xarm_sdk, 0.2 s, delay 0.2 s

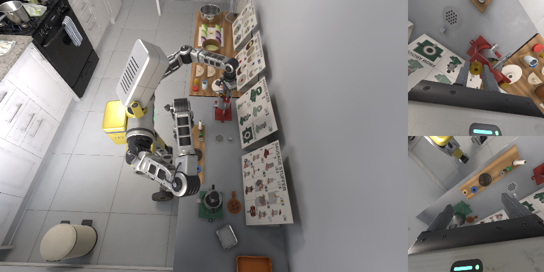R 260 -120 380, 0 0 -100, 50 87 1, 110. L 531 193 288, 0 -1 -100, -33 95 -1, 29. Base. Camera 278 -566 1161, 8 47 -88, 99 -11 3
right.set_servo_cartesian([260.4, -119.6, 380.3, 179.7, 0.0, 150.1])
right.set_gripper_position(850)
left.set_servo_cartesian([531.4, 193.1, 288.4, -179.5, 0.1, -160.9])
left.set_gripper_position(223)
base.move(0.0, 0.0, 0.0)

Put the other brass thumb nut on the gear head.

right.set_servo_cartesian([260.3, -119.7, 380.3, 179.7, -0.1, 150.1])
left.set_servo_cartesian([543.0, 201.6, 267.5, -179.6, 0.4, -157.8])
left.set_gripper_position(0)
